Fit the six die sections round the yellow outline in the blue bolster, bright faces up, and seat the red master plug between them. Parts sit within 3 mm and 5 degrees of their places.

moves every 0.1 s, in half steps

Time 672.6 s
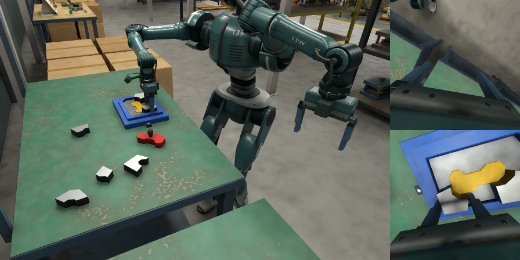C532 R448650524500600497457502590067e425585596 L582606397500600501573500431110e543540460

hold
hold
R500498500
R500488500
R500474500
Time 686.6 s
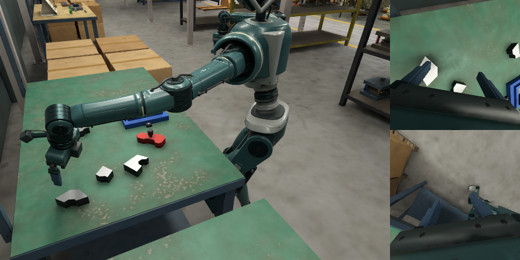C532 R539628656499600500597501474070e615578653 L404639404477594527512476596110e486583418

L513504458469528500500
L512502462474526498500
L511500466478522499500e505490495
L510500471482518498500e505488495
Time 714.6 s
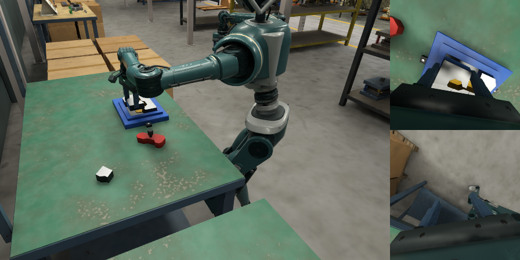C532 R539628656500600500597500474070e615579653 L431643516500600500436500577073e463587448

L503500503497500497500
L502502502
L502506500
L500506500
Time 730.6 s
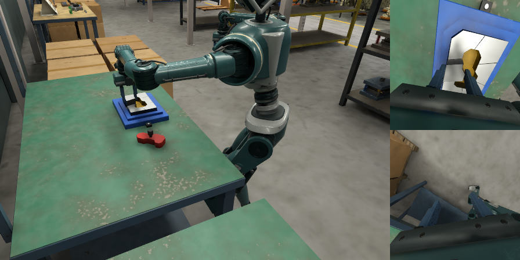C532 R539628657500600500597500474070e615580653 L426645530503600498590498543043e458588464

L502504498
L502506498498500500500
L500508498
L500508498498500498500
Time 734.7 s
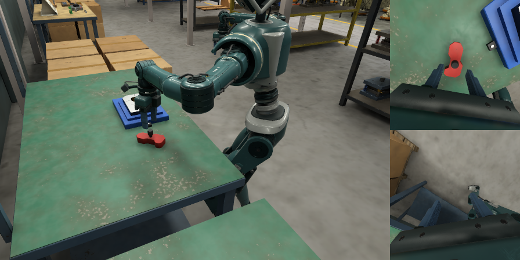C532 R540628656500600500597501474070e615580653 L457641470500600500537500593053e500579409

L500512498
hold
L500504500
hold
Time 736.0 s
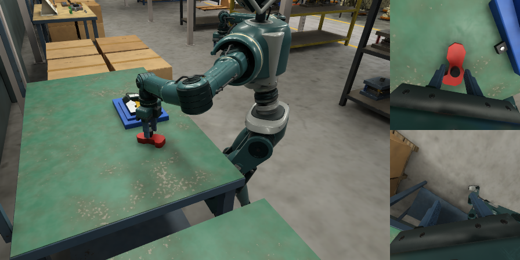C532 R539628656500600500597500474070e615580653 L457652470500600500538500593044e498580410

L500510500500500500460
L500504500500500500460
L500502500500500500460
L500500500500500500466
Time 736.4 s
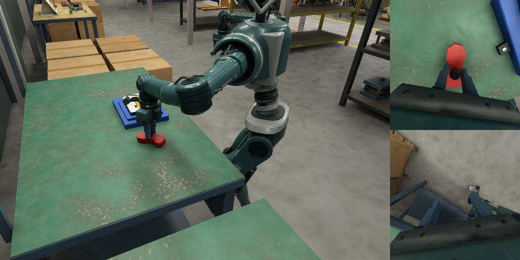C532 R539628656500600500597500474070e615580653 L457654470500600500538500593025e498581410

L500500500
hold
hold
L500492500
L500482500
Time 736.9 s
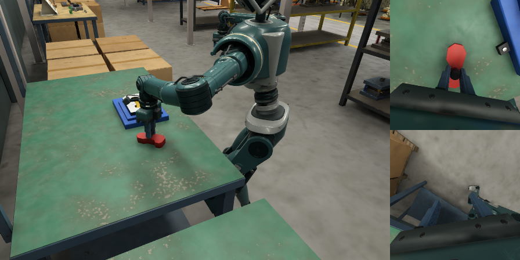C532 R539628656500600500597500474070e615580653 L457654470500600500538500593022e498580410

L500460500
L500440502
L495428515500504500500
L489430532500510500500
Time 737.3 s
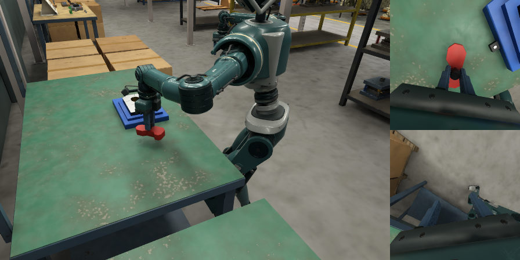C532 R539628656500600500597501474070e615580653 L457642471500600500538500592022e499580410

L479450559500520500500
L473472580500528500500e420512550
L464488601500534500500e407512572
L459494614500536500500
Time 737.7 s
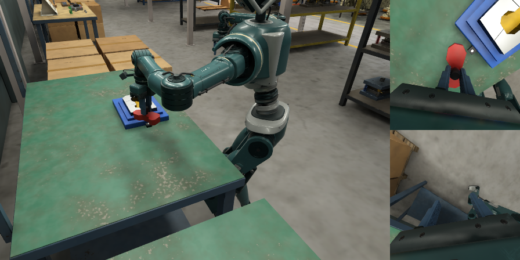C532 R539628656500600500597500474070e615580653 L451635487500600500555500583022e484582420

L460498620500538500500
L460496620500540502500
L458496618500540502500
L459496616500540502500
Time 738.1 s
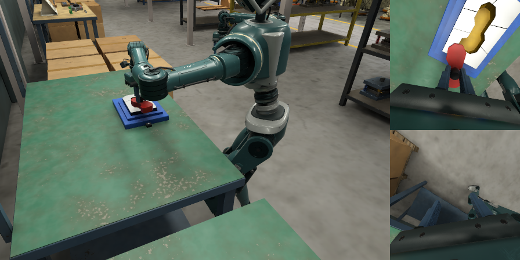C532 R539628656500600500597500474070e615580653 L442636512501600499577500564022e466585442

L463498605502536500500
L469498587502530500500
L479502561502520502500
L485504540500512502500
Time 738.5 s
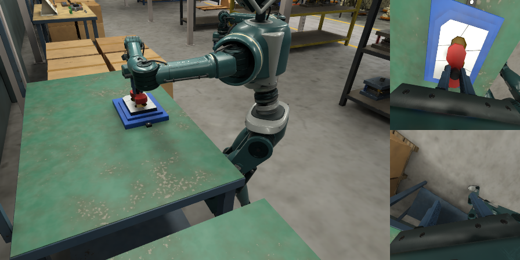C532 R539628657500600500597500474070e615580653 L435636531500600500589500546022e459586460

L492510519500506500500
L497512505
L500510498
hold
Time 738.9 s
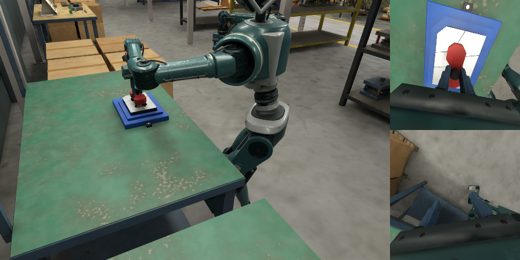C532 R539628656500600500597500474070e615580653 L434638533501600500590500543022e458587463

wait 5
L500498500
L500500498502500500500
L500504498
L500508500
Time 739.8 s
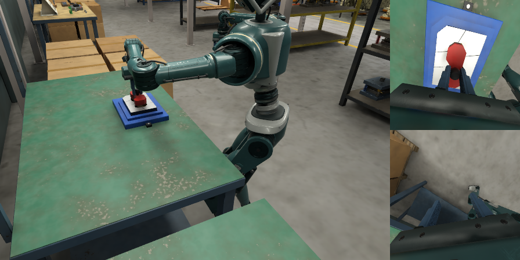C532 R539628656500600500597500474070e615580653 L434639533500600501590499543022e458587462

L500508500
L500508500
L500508500
L502510500
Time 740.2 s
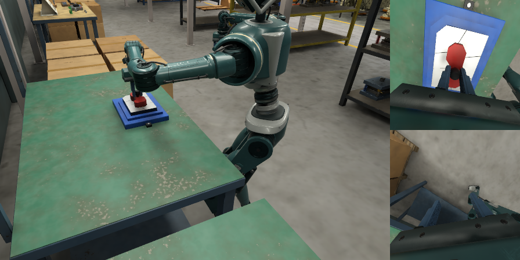C532 R539628656500600500597500474070e615580653 L434641533500600501590499543022e459588462

L502508500
L500508500
L500508500
L500508500
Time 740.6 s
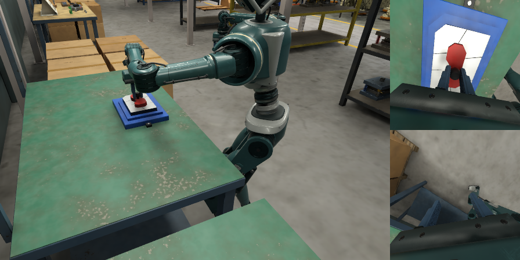C532 R539628656500600500597500474070e615580653 L434644533500600501590499543022e459589462

L500508500
L500508500
L500508500
L500508500
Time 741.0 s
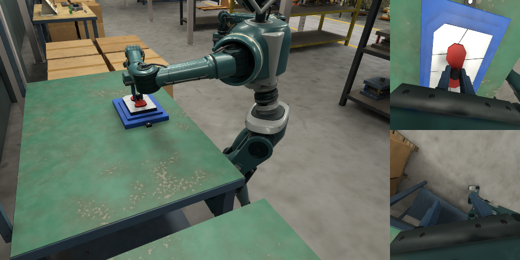C532 R539628656500600500597500474070e615580653 L434646533500600501590499543022e459590462

L500508500
L500504500e500498498
L500502500e500496500
Le500498498
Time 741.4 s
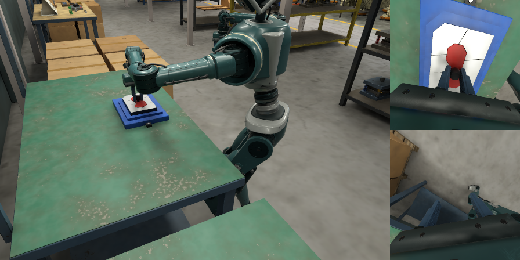C532 R539628656500600500597501474070e615580653 L434647533500600501590499543022e459590462

hold
hold
hold
L500498500
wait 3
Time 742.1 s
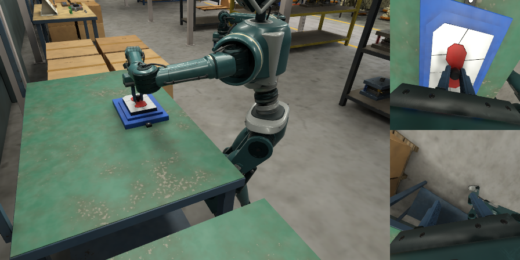C532 R539628656500600500597500474070e615580653 L434647533500600501590499543022e459590462

L500500500500500500520
hold
hold
hold
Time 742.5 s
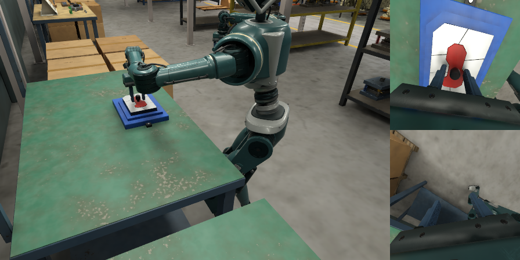C532 R539628656500600500597501474070e615580653 L434647533500600501590499543042e459590462

L500496500
L500488500
L500472500500500500540
L500448500500500500540
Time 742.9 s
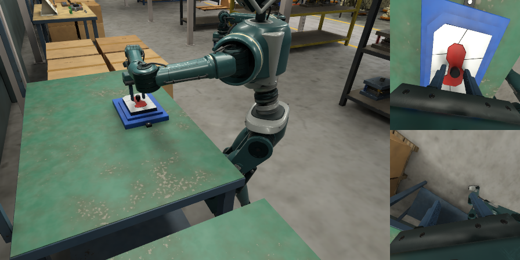C532 R539628656500600500597500474070e615580653 L434645533500600501590499543042e459589462

L505426497500500500540
L514412493500500500540
L525414487500500500540
L532426482500500500538
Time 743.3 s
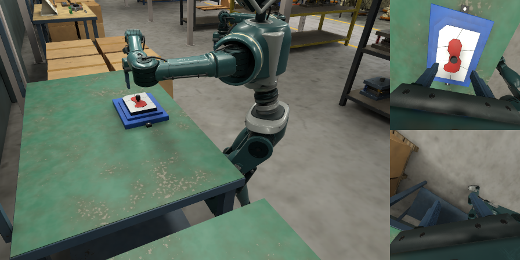C532 R539628656500600500597500474070e615580653 L437627532500600501590499543081e459582460

L532444482
L523466487
L512486492
L505496497
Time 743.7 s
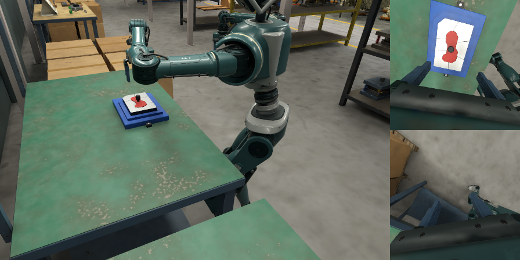C532 R539628656500600500597500474070e615580653 L442619529500600501590500543110e459579457

hold
hold
hold
hold
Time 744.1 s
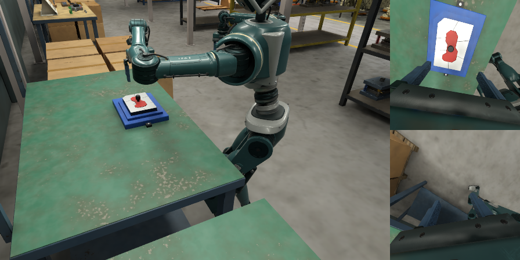C532 R539628656500600500597500474070e615580653 L442619529500600501590499543110e459579457

hold
hold
hold
hold
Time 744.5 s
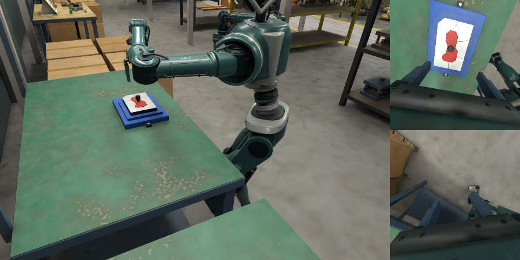C532 R539628656500600500597500474070e615580653 L442619529500600501590499543110e459579457

done
